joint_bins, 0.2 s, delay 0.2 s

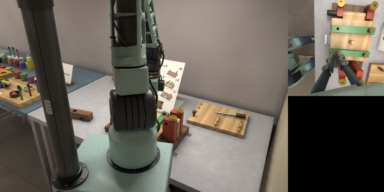R joints -24 13 -24 137 11 31 81, 347 8 988, 0 1 -100, 100 0 0, 16. Torso joints 432. Base. Camera -458 -131 1500, 87 18 -45, 20 -98 0

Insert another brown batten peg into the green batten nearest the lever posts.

131 133 131 128 133 123 123 0 128 128 128 128
